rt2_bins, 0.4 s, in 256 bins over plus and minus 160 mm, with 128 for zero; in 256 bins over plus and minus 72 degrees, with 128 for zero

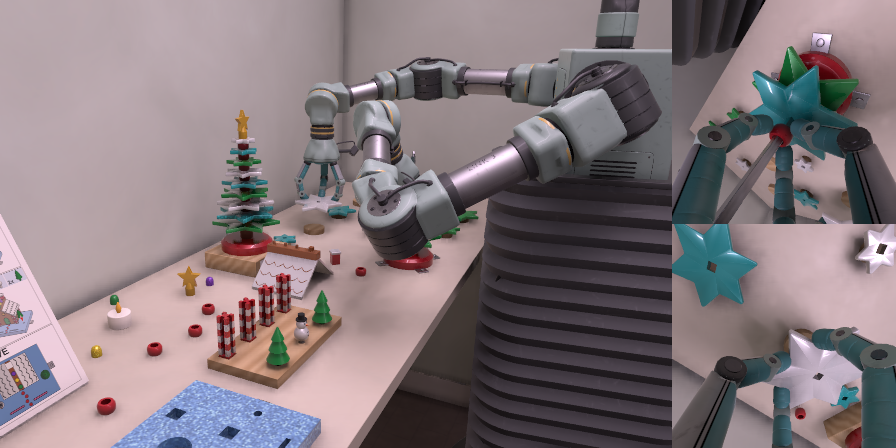R 634 -188 85, 0 3 -100, -14 99 3, 37, tips 0 -1 143, 35 17 146, -36 18 146. L 379 -13 113, -23 -45 -86, 28 82 -50, 22, tips 0 16 146, 19 -10 147, -18 -10 147. Base. Camera 198 1144 455, 27 -91 -30, -96 -29 1

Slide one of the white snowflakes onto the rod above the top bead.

0 96 143 193 128 130 162 214 128 128 128 128 128 128 128 128 128 141 152 157 129 128 129 191 128 134 129 131 126 127 125 126 128 128 128 128
